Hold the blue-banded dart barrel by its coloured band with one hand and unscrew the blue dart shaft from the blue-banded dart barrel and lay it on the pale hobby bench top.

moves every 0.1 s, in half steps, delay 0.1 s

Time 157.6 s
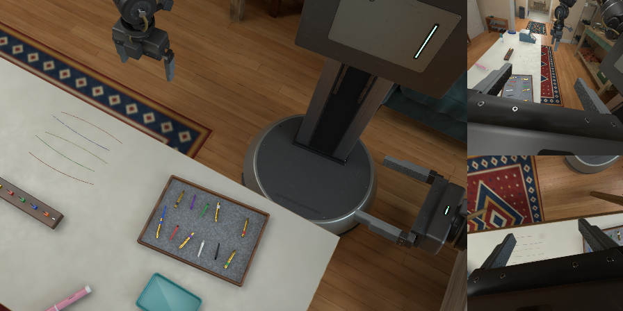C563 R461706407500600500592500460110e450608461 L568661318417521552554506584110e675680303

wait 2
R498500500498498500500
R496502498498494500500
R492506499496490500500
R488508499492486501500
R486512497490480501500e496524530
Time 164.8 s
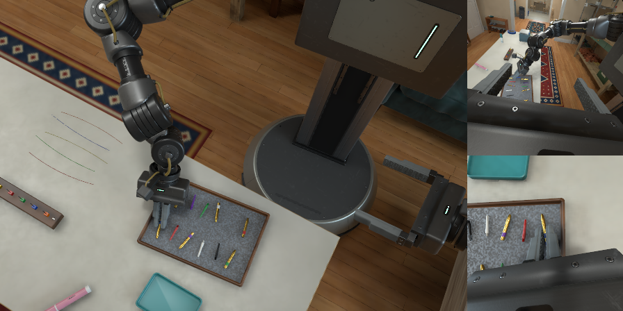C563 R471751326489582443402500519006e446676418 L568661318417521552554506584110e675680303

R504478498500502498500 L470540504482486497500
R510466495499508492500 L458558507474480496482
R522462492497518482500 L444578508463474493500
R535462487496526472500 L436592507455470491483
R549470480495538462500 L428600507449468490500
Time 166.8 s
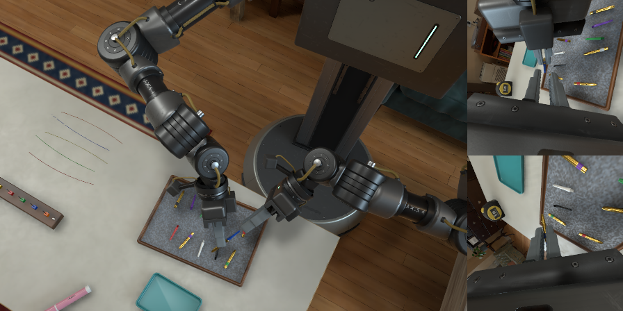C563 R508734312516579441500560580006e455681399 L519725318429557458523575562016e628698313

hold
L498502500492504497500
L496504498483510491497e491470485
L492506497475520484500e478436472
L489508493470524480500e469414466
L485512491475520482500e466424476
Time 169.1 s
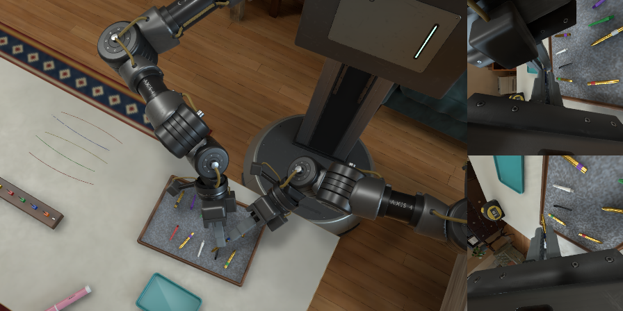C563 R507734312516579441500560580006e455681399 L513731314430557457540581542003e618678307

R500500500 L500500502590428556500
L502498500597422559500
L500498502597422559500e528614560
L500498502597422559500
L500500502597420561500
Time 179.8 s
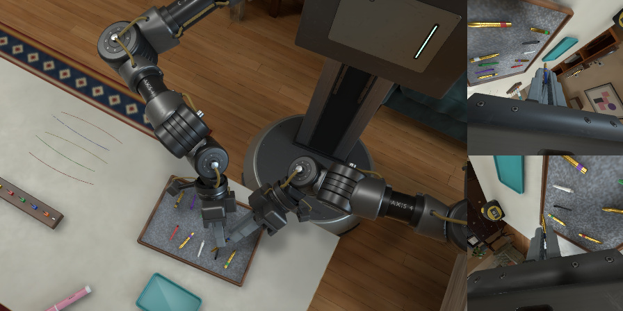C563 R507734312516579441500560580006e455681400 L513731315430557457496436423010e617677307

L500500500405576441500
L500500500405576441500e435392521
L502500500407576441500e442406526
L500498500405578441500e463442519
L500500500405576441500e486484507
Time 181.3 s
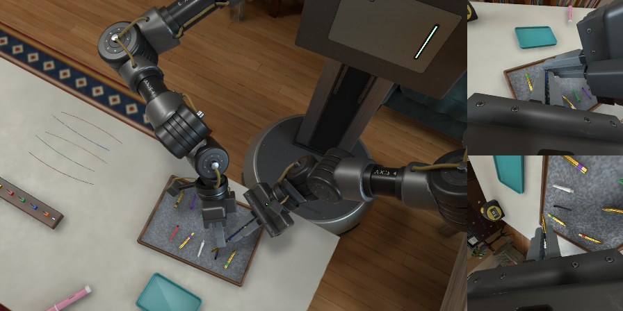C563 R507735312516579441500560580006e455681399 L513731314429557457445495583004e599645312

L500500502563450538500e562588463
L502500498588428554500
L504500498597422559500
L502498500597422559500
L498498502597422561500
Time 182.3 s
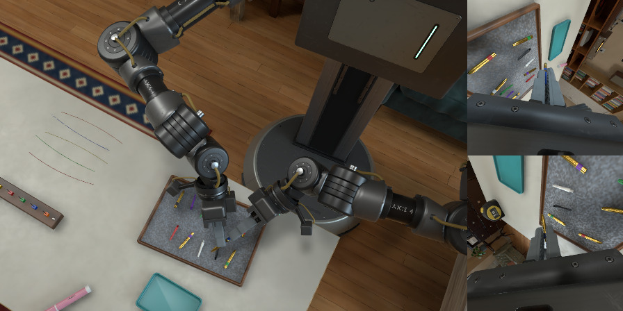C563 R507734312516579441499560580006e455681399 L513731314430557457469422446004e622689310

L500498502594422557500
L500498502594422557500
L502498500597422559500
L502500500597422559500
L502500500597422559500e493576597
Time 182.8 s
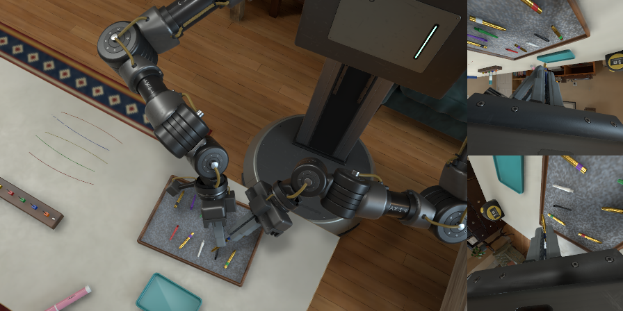C563 R507734312517579441500560580006e455681399 L513730314430557457545488411004e626714327

L500500502595422559500
L500498502595422559500
L502498502596422557500e471546600
L502498502597420559500
L502498500597420559500e473520568
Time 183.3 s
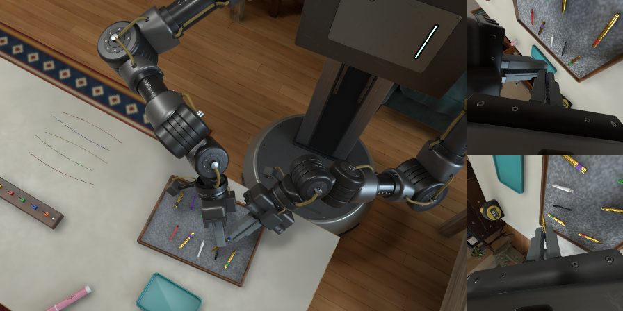C563 R508734312516579441499560580006e455681399 L513731314430557457569568477004e622730351

L502500500595422559500e487508537
L502498500597422559500e495502512
L502498500594422557500e500500500
L500498500596422557500e498500498
L500498502592424557500e500500500
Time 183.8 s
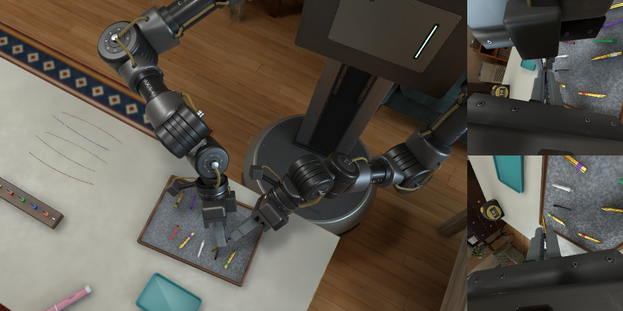C563 R508734312517579441500560580006e455681399 L513731314430557457515570569004e619733360

L500498502567446541500e500500500
L502498502532472520500
L502496500
L500498500500500500500
L500498500
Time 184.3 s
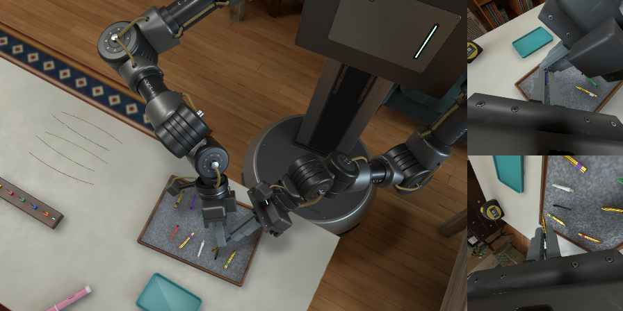C563 R508734312517579441500560580006e455681399 L513731315430557457469530590004e619733360

hold
hold
L502498500498500498510
L502498500498500498507
hold
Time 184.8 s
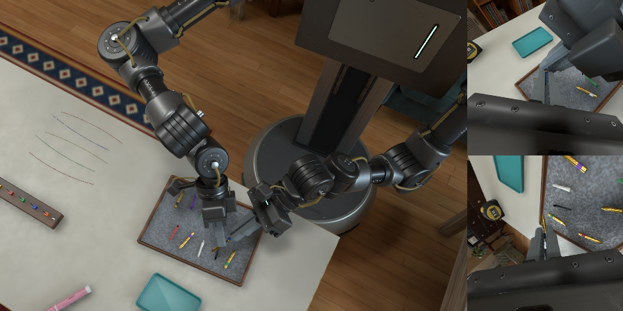C563 R508734312516579441500560580006e455681399 L513731315430557457469530590004e619733361

L498496502
L498496502487512493500e498498500
L498498500456538473500e500498500
L500498500424562453500e510494475
L500500500406576443500
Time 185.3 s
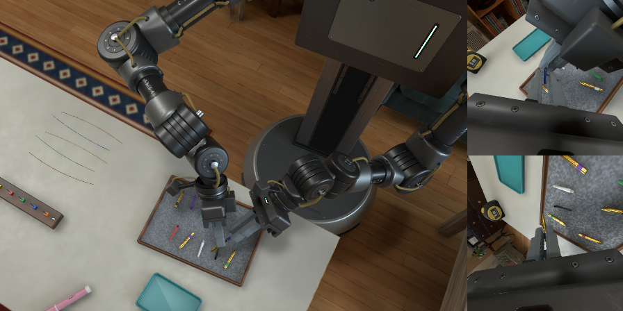C563 R507734312516579441500560580006e455681400 L513730315430557457486548587011e619732360

L500500500403578441500
L500500498406578443500
L500500500405578441500e525444396
L500500502403578441500
L500500502405578441500
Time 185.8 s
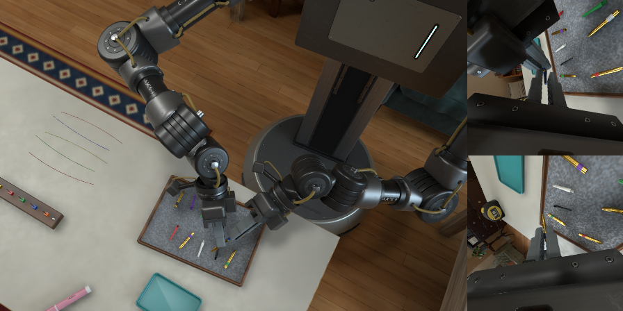C563 R507734312516579441500560580006e455681400 L513730315430557457557581514011e625725340

L500500502405580441500e501418408
L500500500405578441500
L500500500405578441500
L500502500405578441500e479394431
L498500502405578439500
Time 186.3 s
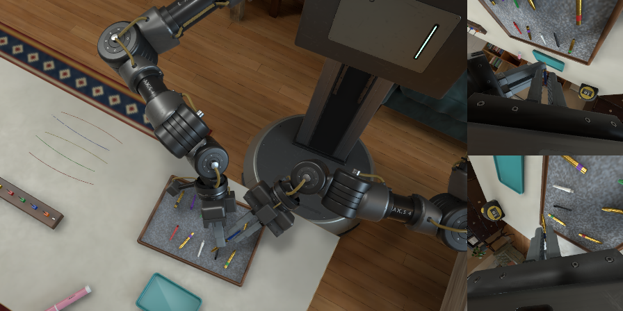C563 R507734312516579441500560580006e455681400 L513730315430556457564522426011e626704318

L500500500405578439500
L500502500407578441500e461384463
L500500500407578441500
L502500500405576441500e451380482
L500500502405576441500
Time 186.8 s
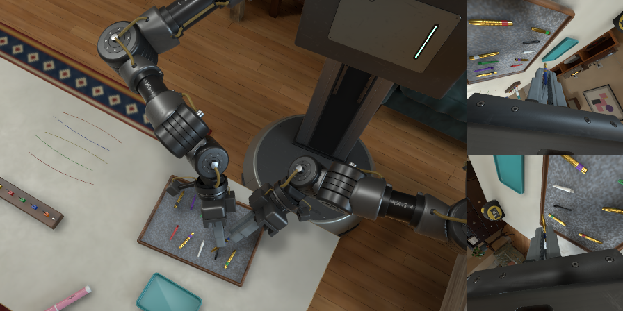C563 R507734312516579441500560580006e455681399 L513730315430557457498438421011e618677307

L500500500403578441500e440386508
L500500500403578441500
L502500498405576441500
L502500500405576441500e457438521
L500500500405576441500e481474511
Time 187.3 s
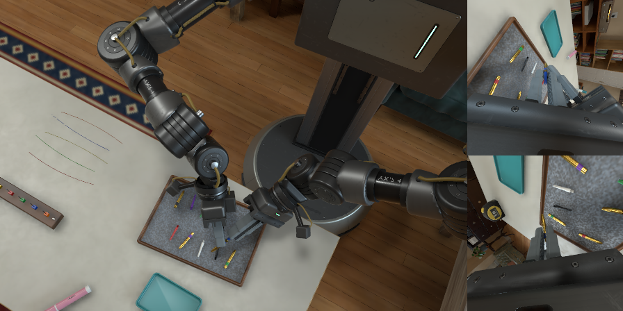C563 R507734312516579441500560580006e455681400 L513731314430557457435424507011e604652309

L500500500405578441500e502500500
L500500498405578441500e504502500
L502500500418566450489e504506496
L500500502450540470500
L500500502481516487500
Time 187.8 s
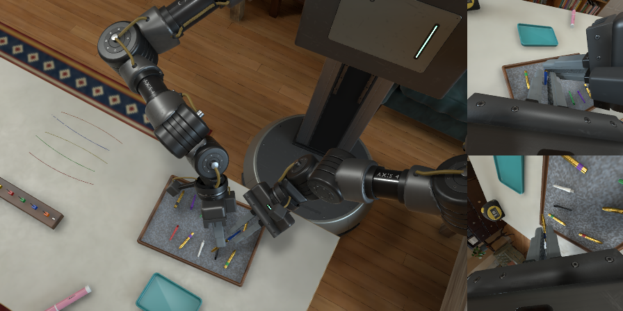C563 R507734312516579441500560580006e455681400 L513731314430557457442490581011e602648310

hold
hold
hold
hold
Le488486507
Le477474514
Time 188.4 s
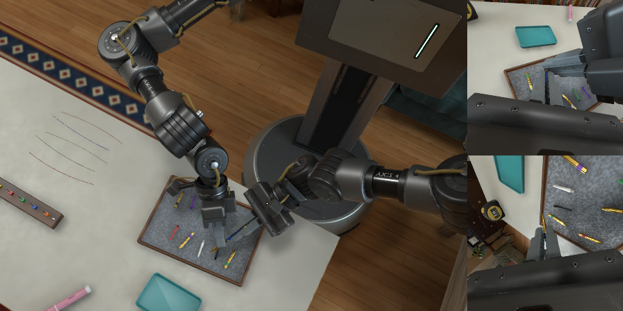C563 R507734312516579441500560580006e455681400 L513731315430557457445495583004e602648310

L500498500511492507500
L498498500542466525500
L500500500573440545500
L502500498590424558500e562600469
L502500498595420559500
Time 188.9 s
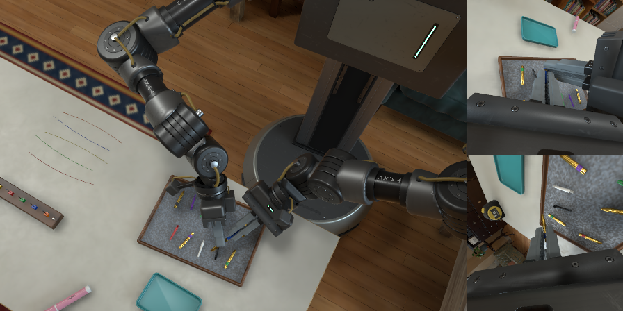C563 R507734312516579441500560580006e455681400 L513731315430557458431460560004e604652309

L500498500595422559500
L500498500597422559500e558614500
L500500500595422559500
L502500500594422557500
L502500500594422557500e539616535
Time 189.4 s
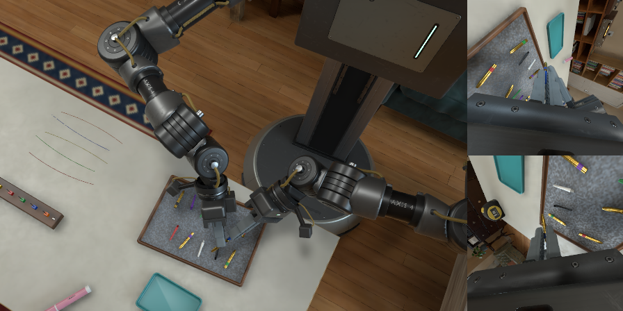C563 R507734312516579441500560580006e455681399 L513730315430557457455418465004e618678307

L502500500597422559500
L500500500595422559500
R498498500500500500500 L502500500594422557500e519606569
L502500500594422557500
L500500502596422557500
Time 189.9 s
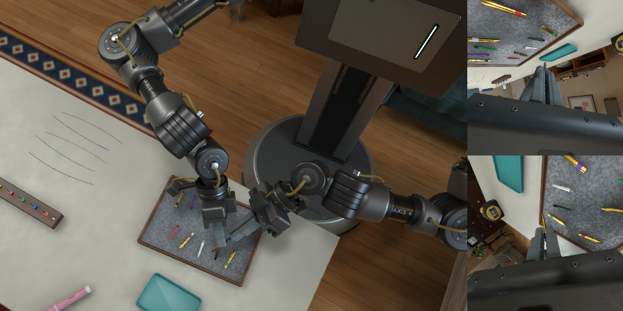C563 R508734312517579441499560580006e455681399 L513730314430557457529469410004e626705318

L500500502597420559500
L500498502594422557500e489576595
L500498502597422559500
L500498504597422559500
L500498504597422559500e471544600
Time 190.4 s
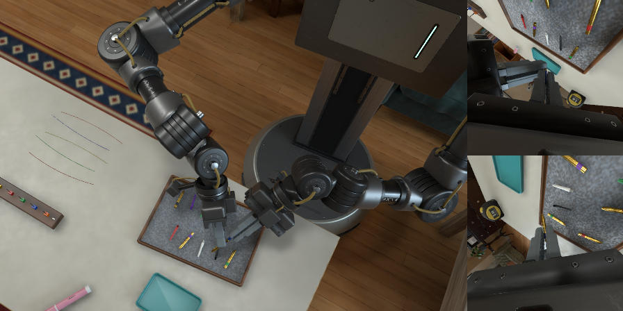C563 R508735312517579441499560580006e455681399 L513730314430557457571555456004e625725340

L500498504597422559500
L500498502594424557500e473520570
L500498504594422557500e483508537
L500496502594422557500e494500506
L498496502597422559500e496500502
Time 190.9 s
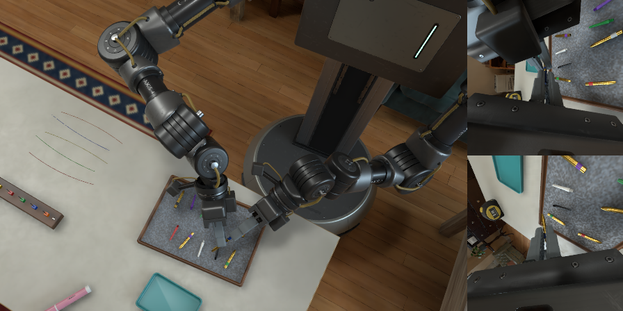C563 R508734312517579441499560580006e455681399 L514731314430557457532579553004e619733360

L498496502597422559500e498500502
L498496504584430552500e498498498
L498496502553456534500e500498496
L498496502521482515500
hold
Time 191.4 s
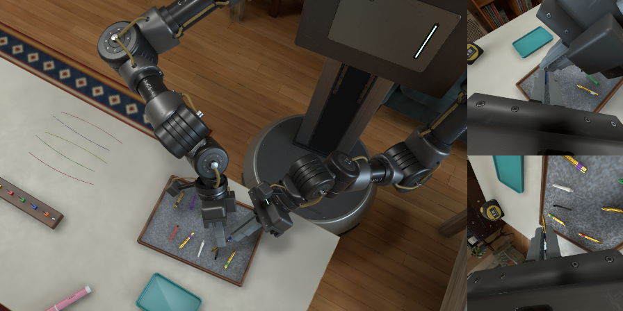C563 R508734312517579441499560580006e455681399 L514731315430557457470531590004e619733361

hold
L500494504
hold
L500492504
hold
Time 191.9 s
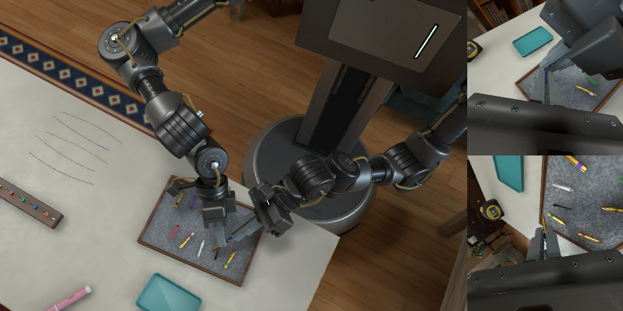C563 R508734312517579441499560580006e455681399 L514731315430557457469530590004e619733361

hold
R496500500
hold
L500500500500500500500
hold
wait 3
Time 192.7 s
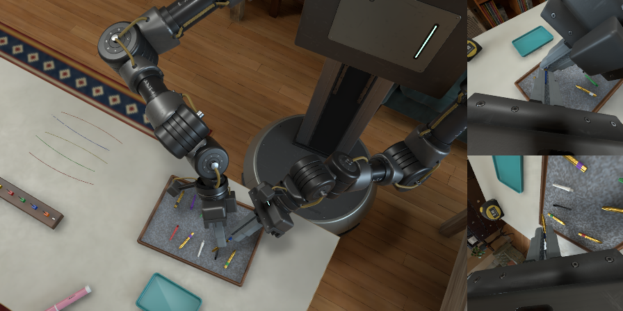C563 R508735312517579441499560580006e455681399 L514731315430557458469529591004e619733362

L500496502498500498510
L500496502498500498507
hold
hold
L496496502490508495500
L498494502458534475500e503496488
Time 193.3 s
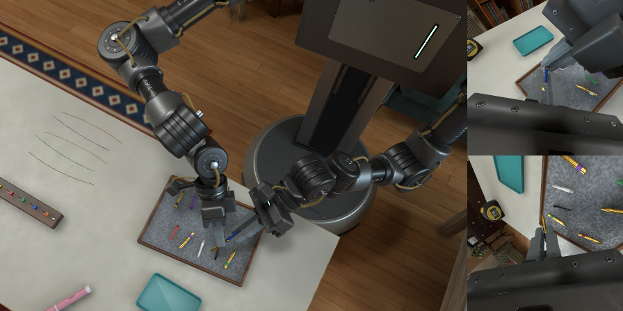C563 R507734312516579441500560580006e455681400 L514731315430557457468529590011e619733361

L498494502427560455500
L498494502410574444500
L498498500406578443500
L500500500405578441500
L498500500403580441500e521444396
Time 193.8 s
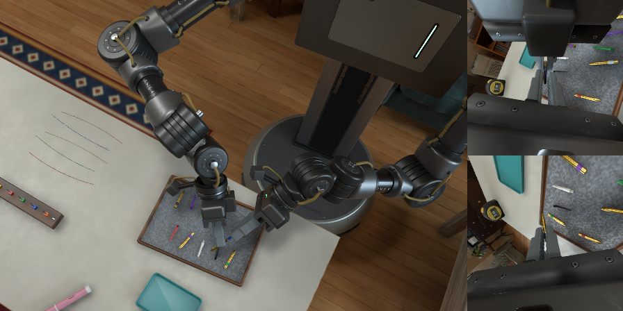C563 R507734312516579441500560580006e455681400 L514730315430557457522575563011e623729349

L498500500403580441500
L498500500403580441500e509422401
L500500502405578441500
L500500502405578441500e492404416
L500502502405578439500
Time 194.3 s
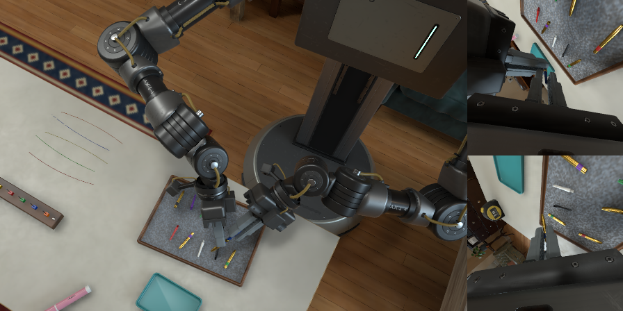C563 R507734312516579441500560580006e455681400 L514730315430556456570564469011e627713325

L500500500405578439500e477390429
L500502500405578441500
L500500500405578441500
L500502500405578441500e459382465
L498500500405578441500
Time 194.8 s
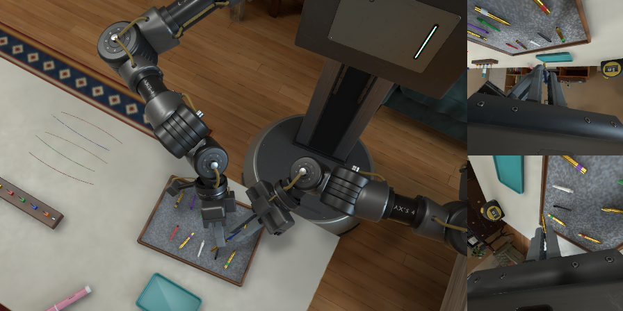C563 R507734312516579441500560580006e455681399 L514730315430556457539480410011e622687309

L500500498405576441500
L500500500405576441500e444388500
L500500500405576441500
L500500500403578439500e431386523
L500500500405578439500e442408526
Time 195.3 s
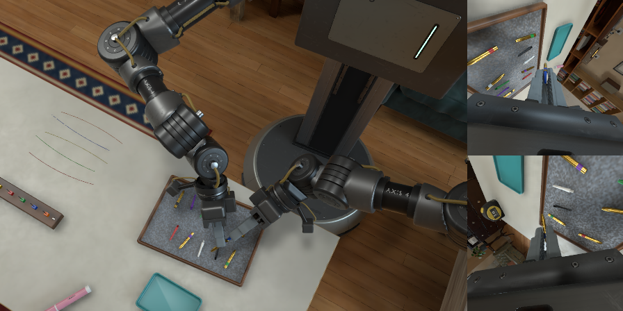C563 R507734312516579441500560580006e455681400 L513730315429556457464419454011e609660307

L500500500405576441500e459444521
L502502500405576441500e485480511
L502500500405578441500e496496500
L500498498405578441500e504500500
L500500500412572446489e500498502
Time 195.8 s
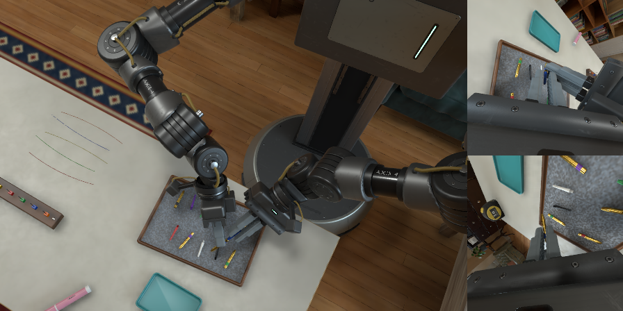C563 R507734312517579441500560580006e455681400 L513730315430557457429450550011e601647311

L500502500441548464500
hold
hold
L500500500508492505500
L500500500538468523500
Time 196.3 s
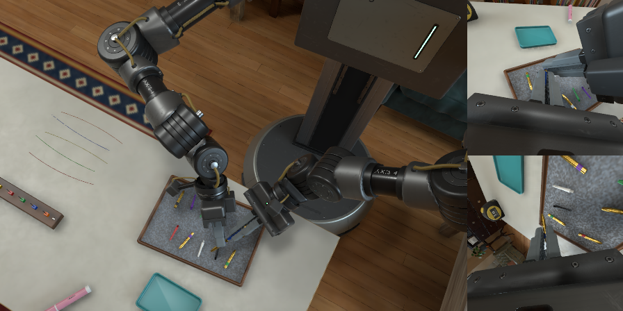C563 R507734312517579441500560580006e455681399 L513730315430557457445495583004e601646311

L500500502571442543500
L500500500592426555500
L502498500595422559500
L500498500595422559500
L500498502595422559500e553614506
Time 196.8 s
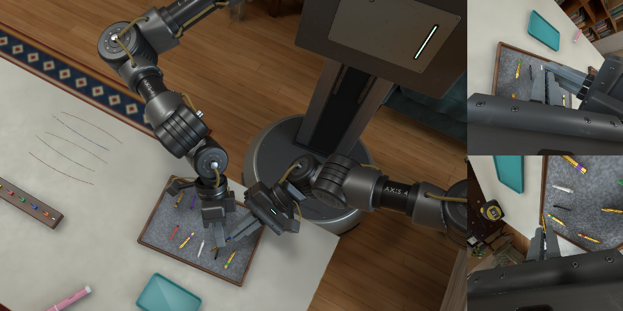C563 R507734312517579441499560580006e455681399 L513730315430557457429440536003e611664306

L500500500597422559500
L500500500597422559500
L500500500597422559500
L502500500594422557500e530610550
L500498502594422557500
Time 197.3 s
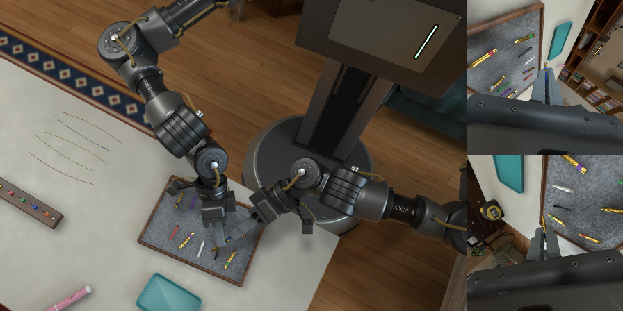C563 R507734312517579441499560580006e455681399 L513730315430557458474424441004e623692311

L500498502595422559500
L500500502595422559500
L502500500597422559500
L502500500597422559500e495582595
L500498502594422557500
